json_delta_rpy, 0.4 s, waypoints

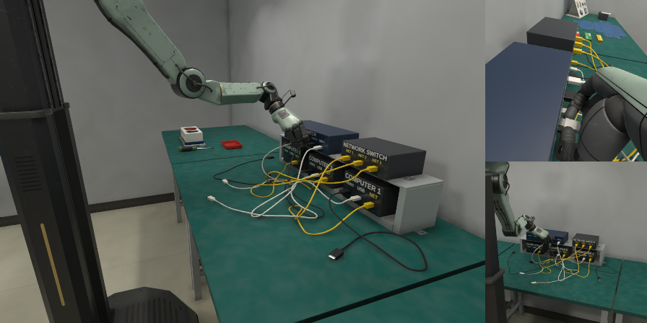R 751 18 947, 44 -8 -89, -14 -99 2, 2, tips 19 42 128, 24 71 131, 8 54 77, -14 51 68. Base. Camera 207 -922 1211, 28 91 -30, 95 -30 -2

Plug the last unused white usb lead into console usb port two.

{"arm": {"position": {"x": 4.7, "y": 1.3, "z": 0.6}, "rotation": {"roll": 0.0, "pitch": -0.1, "yaw": 0.1}, "grip": 0.00, "thumb": {"thumb_x": 3.0, "thumb_y": 16.0, "thumb_z": -8.0}, "index": {"index_x": 3.0, "index_y": -17.0, "index_z": -10.0}, "middle": {"middle_x": 0.0, "middle_y": -0.6, "middle_z": -0.5}, "ring": {"ring_x": 0.0, "ring_y": 0.0, "ring_z": -0.5}}}
